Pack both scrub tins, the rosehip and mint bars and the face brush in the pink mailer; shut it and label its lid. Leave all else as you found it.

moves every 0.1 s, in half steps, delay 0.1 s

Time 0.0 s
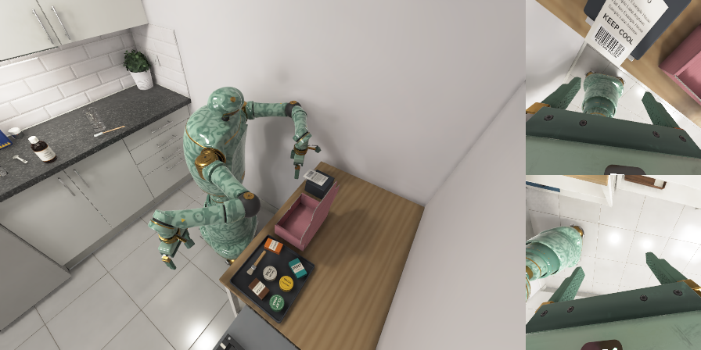C545 R418714362500600500478500403110e485671388 L545718482499600500478500402110e540670554

hold
R499496502 L497494501
R497488501e498484504 L497486501e493468501
R497474501e495468506 L497472501e487446500
R497462501e493456510 L497460501e482434501
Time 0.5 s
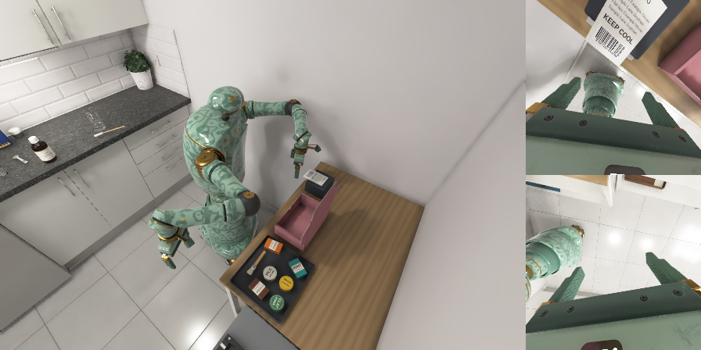C545 R418712362500600500477500403110e484668388 L544715482499600500478500402110e539664554

R497454501e495450511 L497452501e480434500
R500446500e492444512 L499444502e480430500
R500446500e493446510 L499446502e481438498
R499454502e494454508 L499454502e483448499
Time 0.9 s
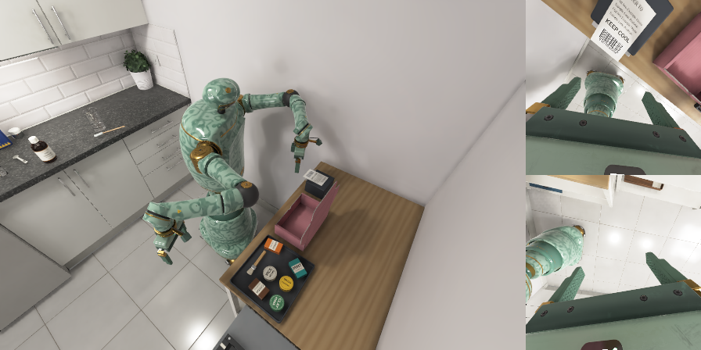C545 R418701362500600500478500403110e483656391 L544704482500600499478499402110e534650554

R499464502e494462508 L500464500e487458499
R500458500e494456508 L500460500e486454498
R500460500e494458508 L500460500e487456499
R499460502e494460508 L497458501e487456499
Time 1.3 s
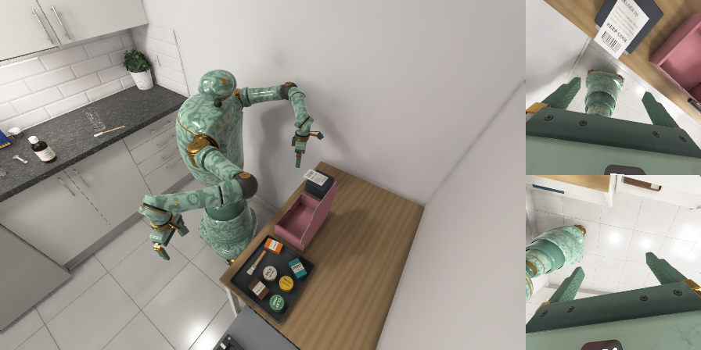C545 R418693362500600500478500403110e483648393 L544696482499600499478499402110e532641553

R499458502e494456508 L497458501e488454497
R500454500e494452508 L500454500e487452499
R500454500e494454508 L502456501e488454497
R499454502e495454506 L500456500e489452499
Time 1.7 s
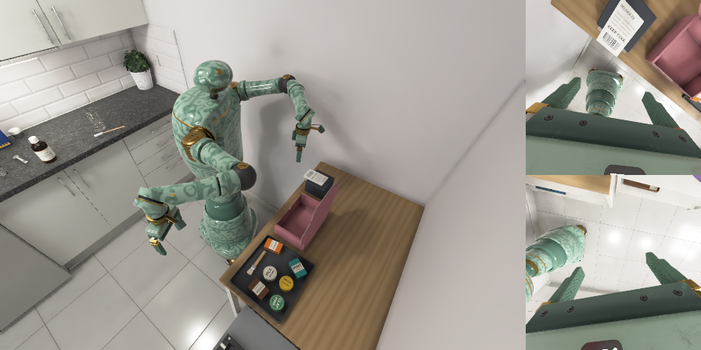C545 R418683362500600500478500403110e482638395 L544687482499600499478499402110e529631553

R499452502e495452506 L500454500e489452495
R500456500e497456507 L499456502e490454498
R500458500e497458507 L499460502e492456498
R502462501e497460507 L500462500e492458498
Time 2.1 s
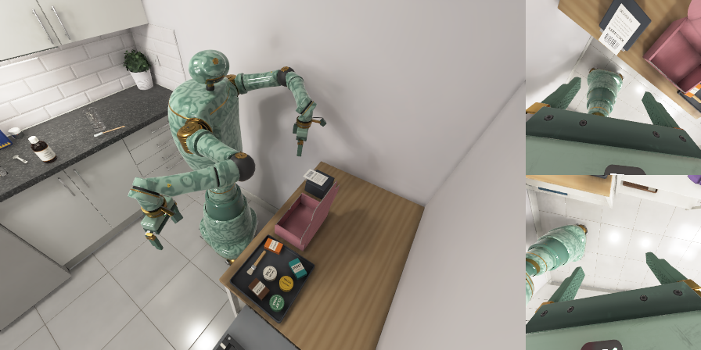C545 R418674362500600500478500403110e481629396 L544678482499600499478499402110e527621552

R500468500e497464505 L500468500e494464495
R500478500e498476504 L500480500e496478498
Le498490499
hold
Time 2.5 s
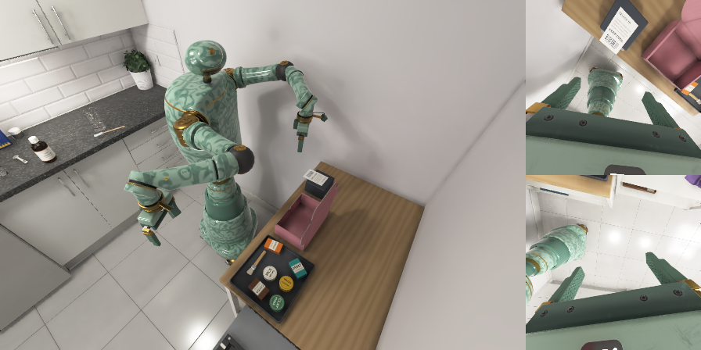C545 R418669362500600500477500403110e481624397 L544673482500600499478499402110e526616552

hold
hold
hold
hold
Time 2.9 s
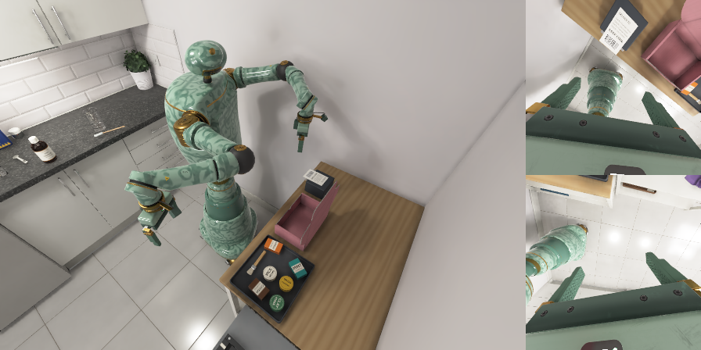C545 R418669362500600500477500403110e481624397 L545673482500600499478499402110e526616552

B503494495
B508485486
B513474475
B518465467
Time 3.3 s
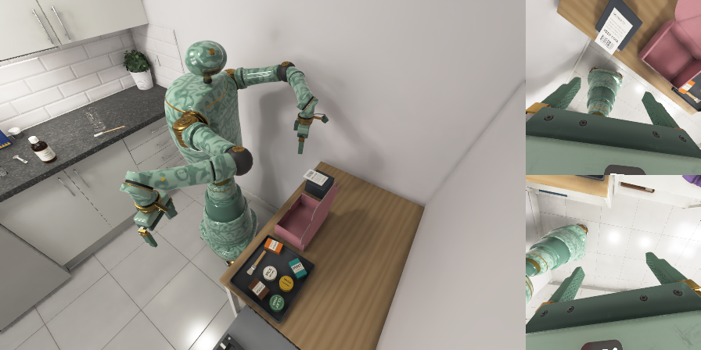C545 R414669357500600499474499403110e478624389 L545673473500600499475499403110e529616542

R499502493 B522457460
B523453457
B524451455
B523452456
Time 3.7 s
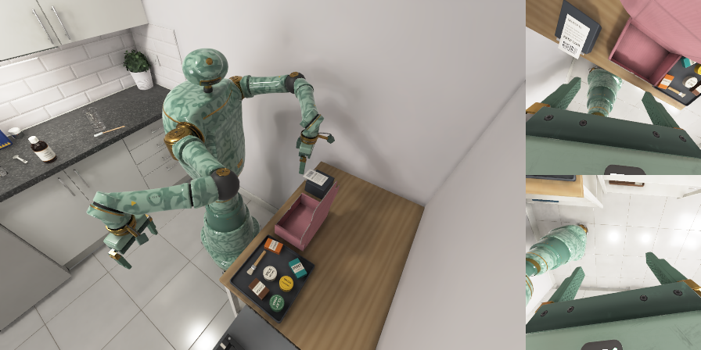C545 R400669339500600500462500407110e467624363 L544673437499600499463499407110e536616509

B521457460
B518463466
L499498506500500500500 B514473475
B509483484
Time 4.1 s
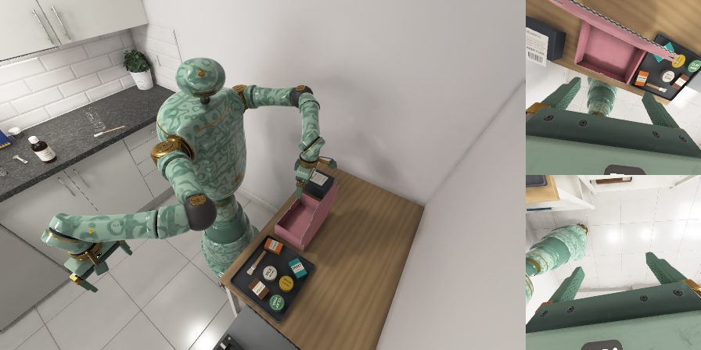C545 R386670324500600500453500412110e456624343 L539674408499600500454500411110e539616481

hold
hold
hold
L499498502
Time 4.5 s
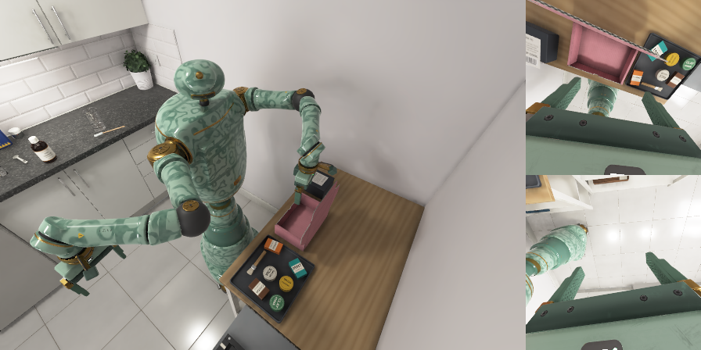C545 R384669325500600500452500412110e454624341 L539673406499600500453499412110e539616478

hold
hold
hold
hold
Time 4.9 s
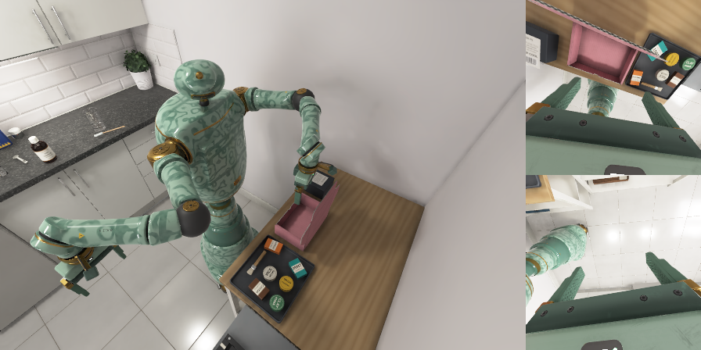C545 R384669324500600500452500412110e454624341 L538673406499600500453499412110e539616478

R459468521505510522462 L516496512494512499460
R420438540511520543500 L536492523486524496460
R405412553511526553500 L555488539480536495460
R410400557510526555500 L563484549476546495460
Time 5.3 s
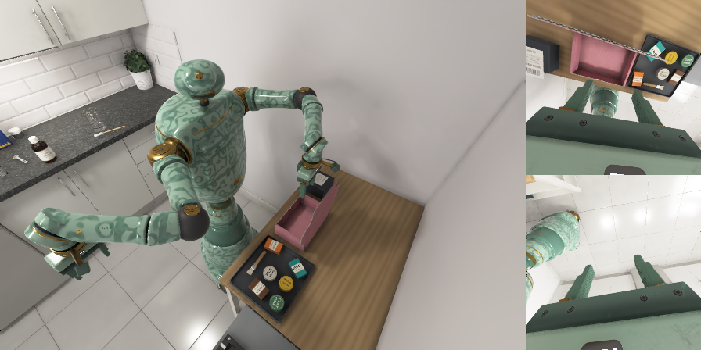C545 R372659331476597507443492418072e452628339 L545672410501600491440494421055e544618487

R416390558509528557500 L571484552474550495471
R427386559507528556500 L570484550474550495500
R437378561506528558500 L569486547474550495500
R447374562504528557500 L566488548474550495500
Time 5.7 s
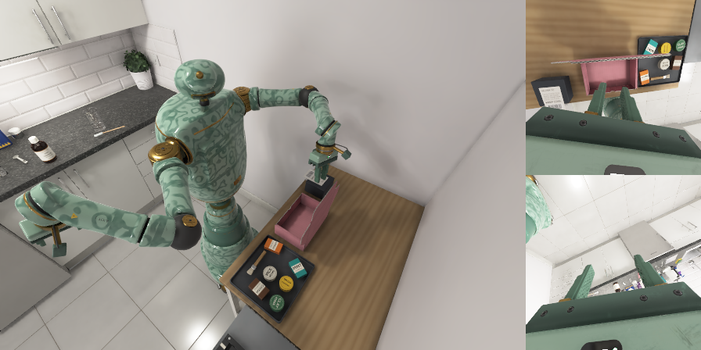C545 R356635343443580520435471430072e445635336 L560669420498596472415483450026e550627506

R462380559504526553500 L562500546475550493500
R474386556503524550500 L560514543473550492500
R487378558503524552500 L552532535472550494500
R496366562501524555500 L545548532474550495500
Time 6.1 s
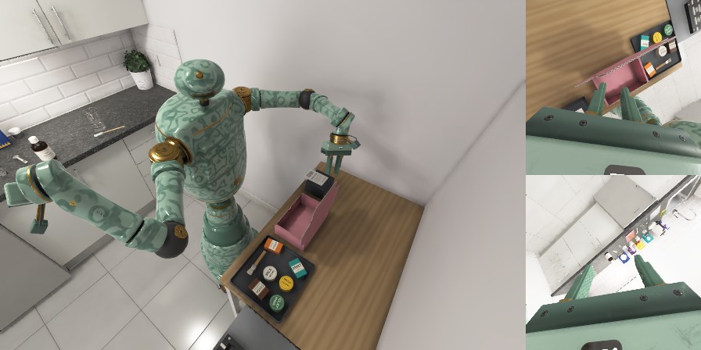C545 R351610355423554534438449440072e435639333 L572671429489589456403482487026e551638519

R505370562500522553500 L539560529474550495500
R513380557502520549500 L536568528475548493500
R529376557501520551500 L533568524475548493500
R540370560501522555500 L534570522477548494500
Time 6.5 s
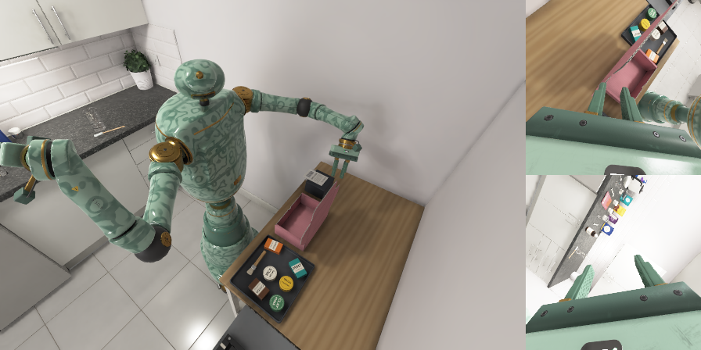C545 R354584367415525546452429449072e424638330 L580685435475580446404487525026e549651520

R548378558501520555500e432492495 L533568524476546495500
R554390551501518551500e433488498 L530568525477544494500
R559400545501516547500e443482500 L526554521480536495500
R566402544503516546500e453472502 L517538515485528495500
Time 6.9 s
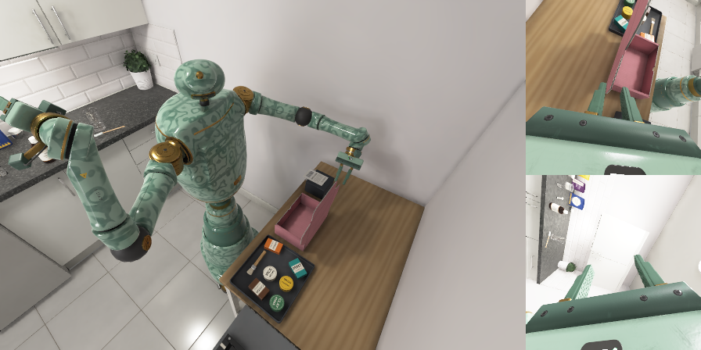C545 R366561378418494557474415454072e412634330 L587698440461572443416497554026e548657510

R584398547503516550500e463470503 L508518506e496498470
R600396551503518556500e476466504 L504506502e499496493
R603406545504516554500e490470502 Le502496496
R600420535504514548500e503472503
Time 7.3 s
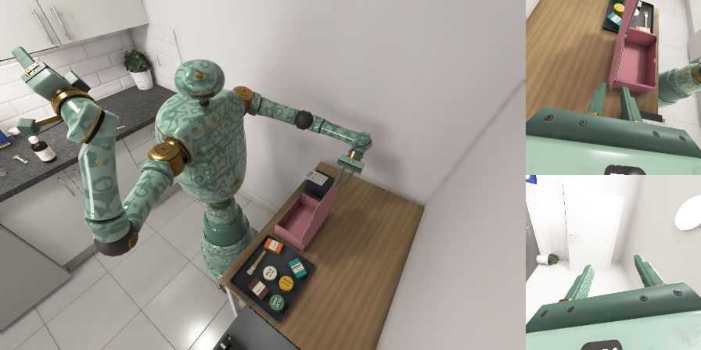C545 R385541388432466565500411454072e408627330 L588701441458570443419500559026e547656506

R601432529506514545500
R607438525506514545500 L498498499500502500500
R623440526509514548500
R637444523510514551500 L500498500500500500500
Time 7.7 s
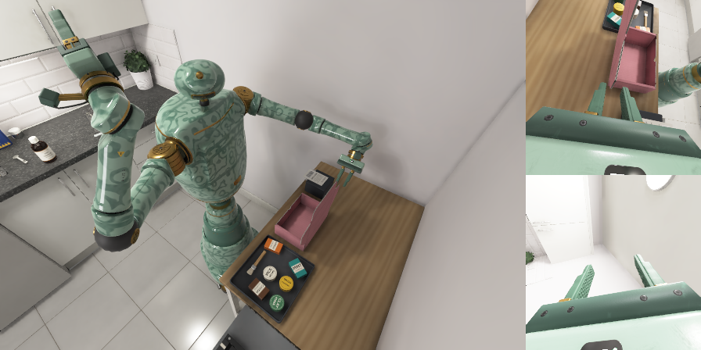C545 R408527393453444568523417449072e412622331 L588701441458570443420500560026e547656505

R634452515513514548500
R625460505516514542500
R631468499517514543500
R644474494519516544500
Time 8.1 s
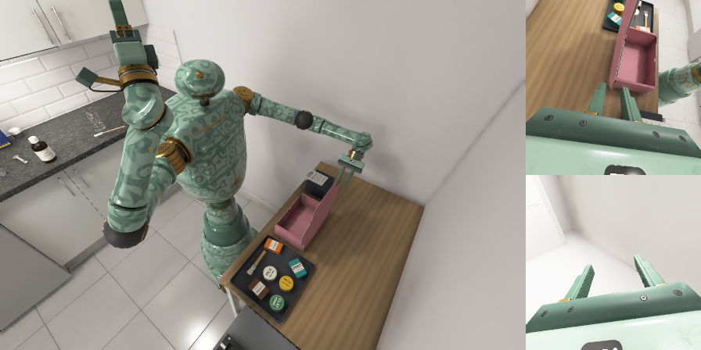C545 R435519394480427565542434438072e419620331 L588701441458571443419500559026e547656505

R643486491518516541500e534500503
R636496488517514539500e536504503
R636506481519516540500e547516504
R645516477523520541500e577536509
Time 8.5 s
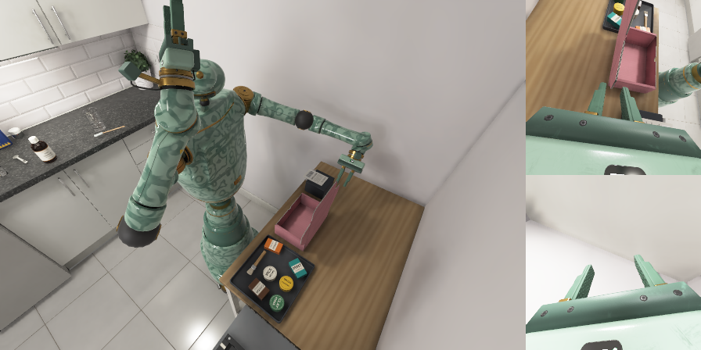C545 R464518392508417555550456426072e428621332 L588701441458571443420500559026e547656505

R631522479518518537500e616562525 Le500502500
R607526483513514530500e653584551
R596530474513514528500e639584562
R599538466516516527500e602568560
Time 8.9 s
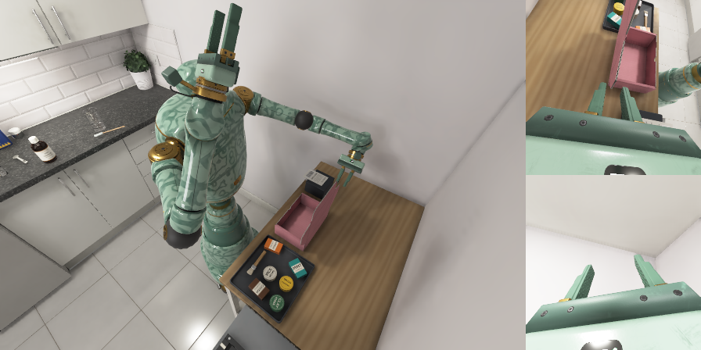C545 R488523387533416544549476416072e454636340 L589701441458571443419500559026e547656505

R606548461517520530500e571558552 L497498501
R617564457518524533500
R618574453517526534500
R605574454517524530500
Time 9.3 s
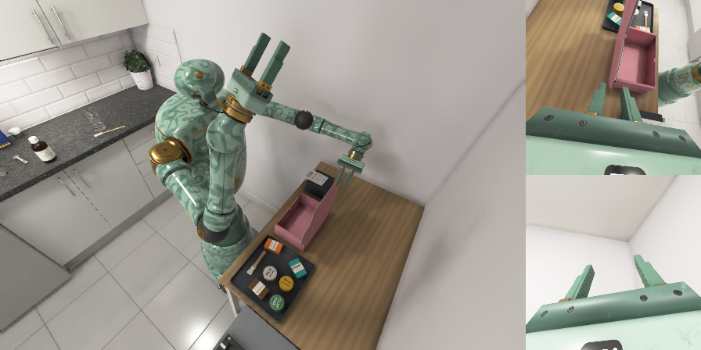C545 R512536378557422526537496407072e466648350 L588701441458571443420500559026e547656505

R592576454515524529500
R588588448515528529500
R587602450512526532500
R583610463508518535500
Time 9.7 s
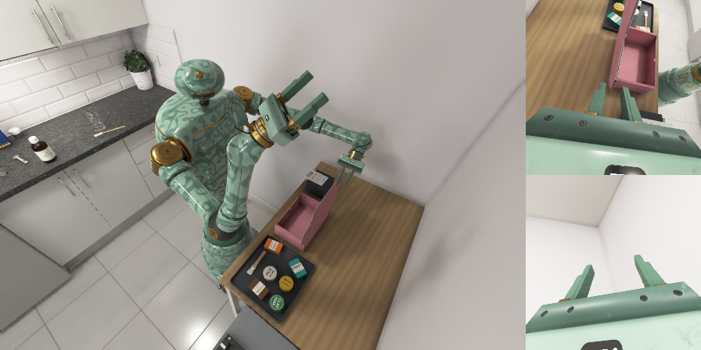C545 R531554367575434506518513402072e469659357 L588701441458571443420500559026e547656505

R574614477504512539500
R566618482501510540500
R556616484500508538500
R546602486500506533500
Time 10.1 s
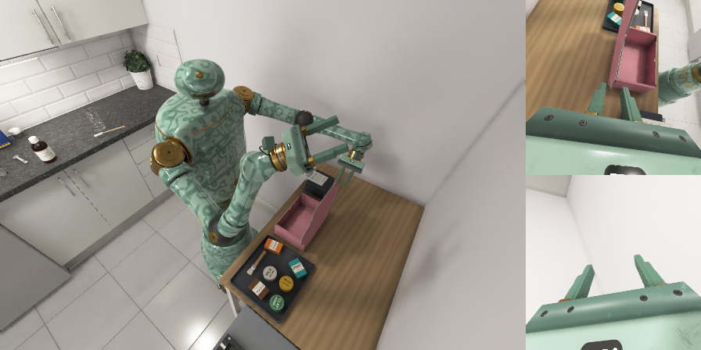C545 R545579362590457498506518402072e465667358 L588701441458571443420500559026e547656505

R537600486500506533500e484526501
R536616484500508538500
R532632484499508541500
R526640481498506543500
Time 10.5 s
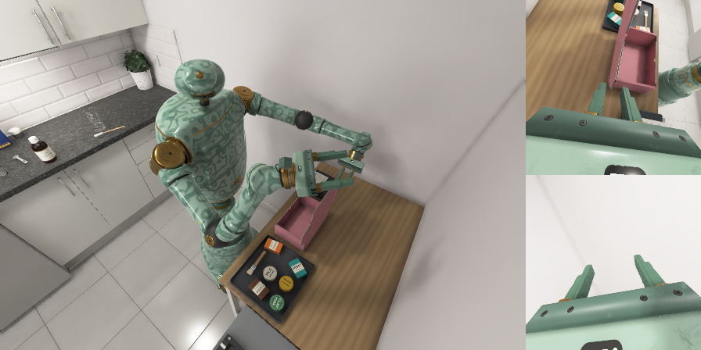C545 R553603359598482493496518402072e460673358 L589701441458571443419500559026e547656505

R517644482498506543500
R508648484500506544500
R500638487498504543500
R492618488498502539500
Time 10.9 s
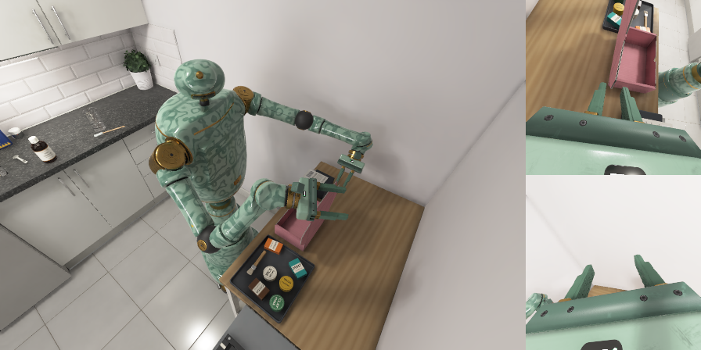C545 R556633355599513489487514402072e453679356 L588701441458571443420500559026e547656505

R485612489499502535500
R478626490499502539500
R467638489498502543500
R456644491498500547500
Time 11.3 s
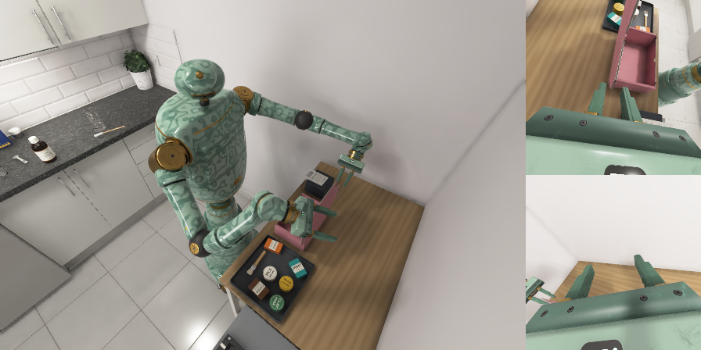C545 R552660353591539487482509402072e445683354 L588701441458571443420500559026e547656505

R446642493500500548500e460518495
R439636494501498547500
R437626497500498544500
R440606497499498539500
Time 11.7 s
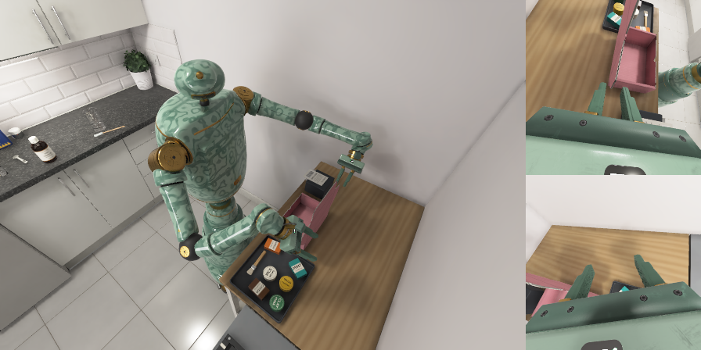C545 R540689351574567488481502402072e436686353 L588701441458571443419500559026e547656505

R436596499503496537500
R422600502504496539500
R408608504504494544500
R398606506505494546500
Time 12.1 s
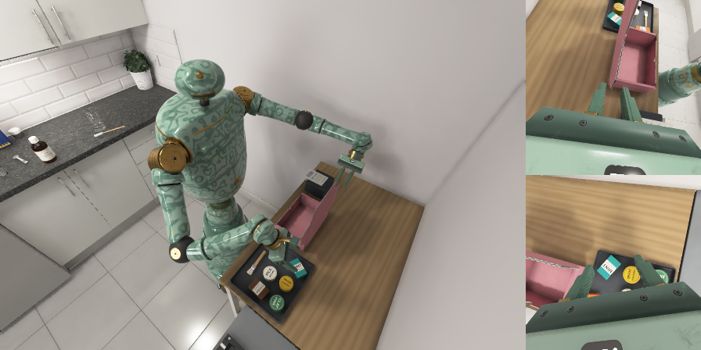C545 R524710352552585491484499401072e427687351 L588701441458571443420500559026e547656505

R399594509506494545500
R410576509507494538500
R436562506506496529500e479504502
R474554503
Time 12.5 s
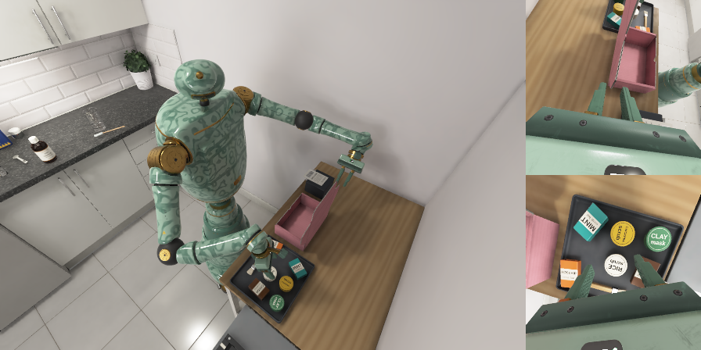C545 R506727353528596496488500401072e419687350 L588701441458571443420500559026e547656505

R502548501
R511544501
R509534500
R504516500
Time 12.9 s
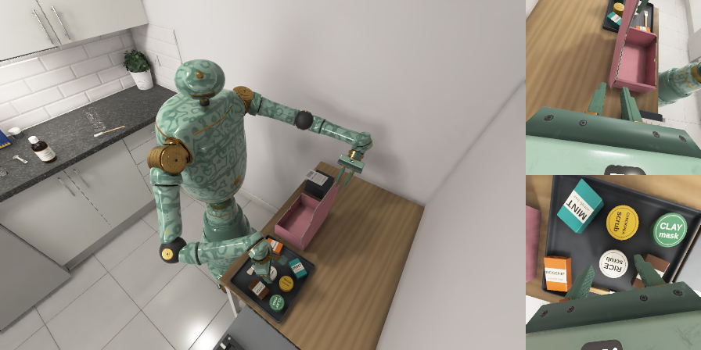C545 R507737353525597497488500401072e421690353 L589701441458571443419500559026e547656505

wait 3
R500498500
R500496500
hold
hold
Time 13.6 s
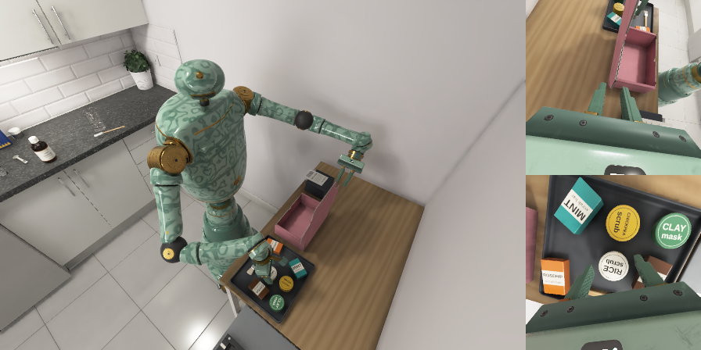C545 R507737353526597497488500401072e421690354 L588701441458571443420500559026e547656505

hold
R495496502
R492496503
R492508503
R497522503
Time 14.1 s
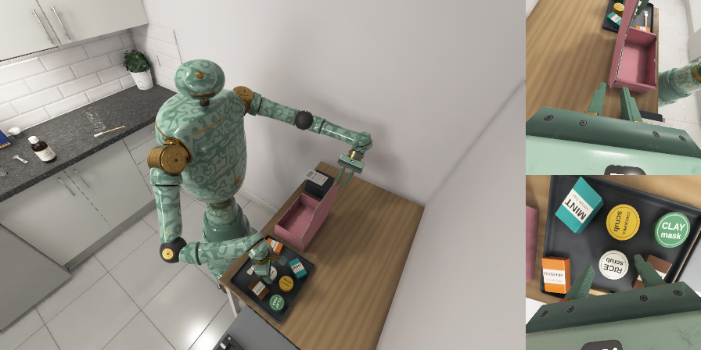C545 R506737353526597497488500401072e420690353 L588701441458571443420500559026e547656505

R499530502
R500526500
R498514499
hold
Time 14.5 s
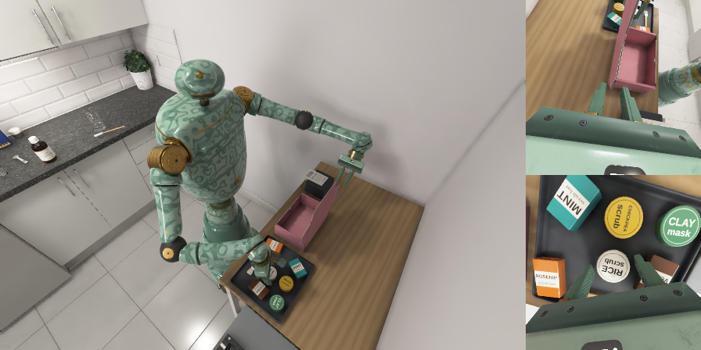C545 R506742353526597497488500401072e420692355 L588701441458571443420500559026e547656505

hold
hold
R499500502500500500479
hold
hold
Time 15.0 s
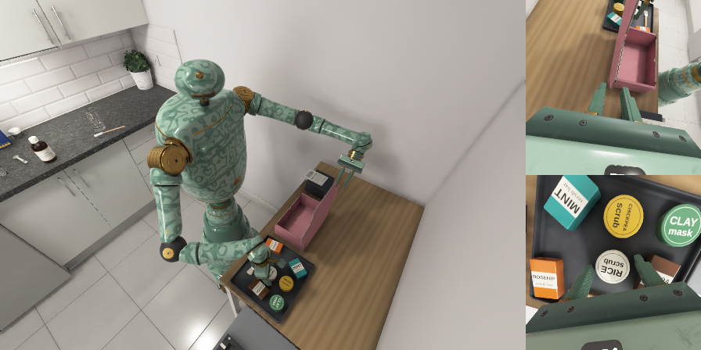C545 R506742353526597497488500401058e419692355 L588701441458571443420500559026e547656505

hold
R500494500
R500472500500500500496
R504448506
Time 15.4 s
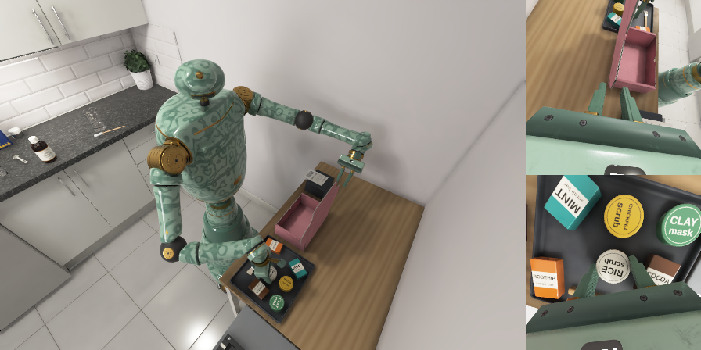C545 R506740354526597497488500401054e419691354 L588701441458571443420500559026e547656505

R518442533500502500500
R534448564500506500500
R546456587500510500500
R551460594500512500500e575514537
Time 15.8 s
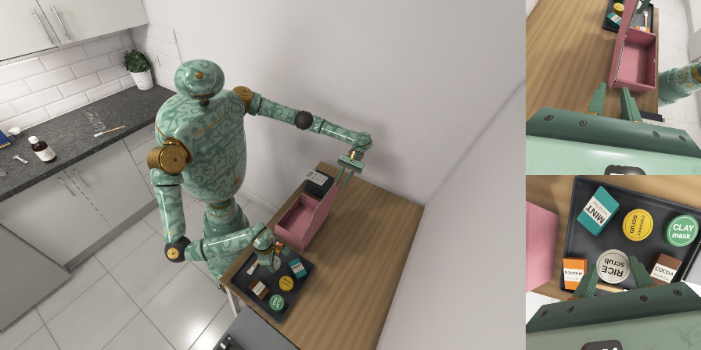C545 R512730365526597496484500401054e428691355 L588701441458571443420500559026e547656505

R552462597500510500500e581512544
R553464595500510500500
R558470593502510501500
R565476587502512501500
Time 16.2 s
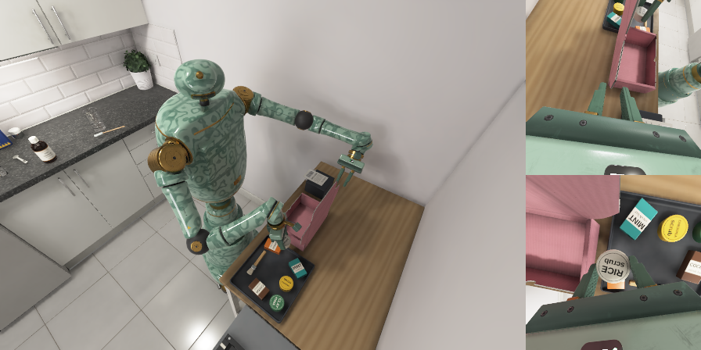C545 R524723384525597494477500403054e445692365 L588701441458571443420500559026e547656505

R573482584500512500500
R580488579501510498500
R586494572501510498500
R584500567499510497500
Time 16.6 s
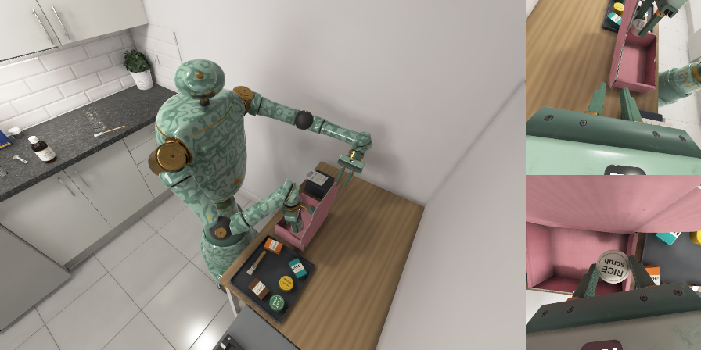C545 R541720401524597492468500405054e464688378 L588701441458571443419500559026e547656505

R573516558499508497500
R557534544501506498500
R533554524501504498500
R510568507
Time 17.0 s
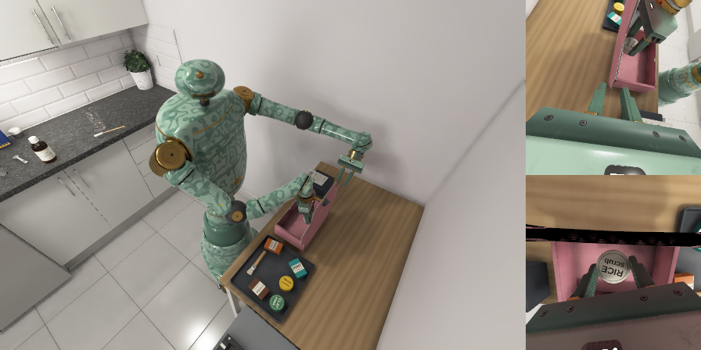C545 R553727411523597490464500407054e474683390 L589701441458571443419500559026e547656505

R498574499
R497570497
R497554497
R497536497
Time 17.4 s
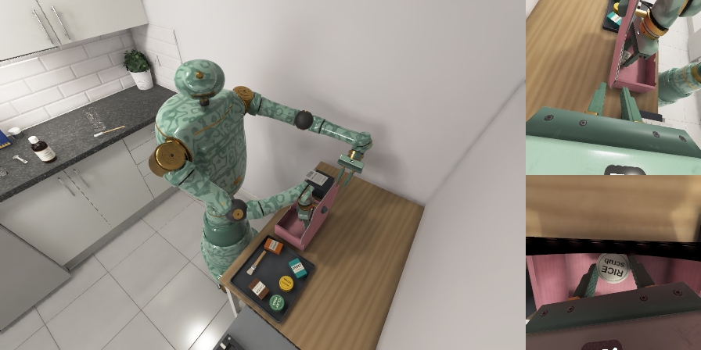C545 R553740411524597491464500407054e472686392 L589701441458571443420500559026e547656505

R498518499
hold
hold
R498498499
R498498499500500500516
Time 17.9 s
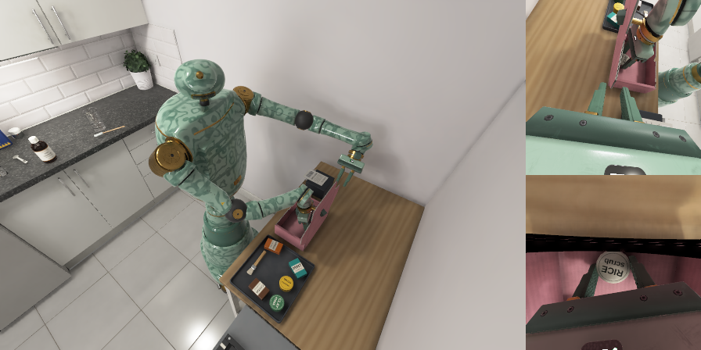C545 R553743411524597491464500407054e472686392 L589701441458571443420500559026e547656505

hold
hold
hold
R500496500
R500472500
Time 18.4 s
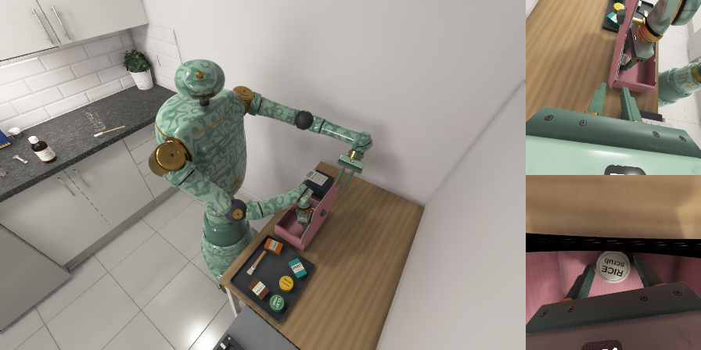C545 R553743410524597491464500407070e472686392 L588701441458571443420500559026e547656505

R500444500
R500420500
R495412497
R475422482
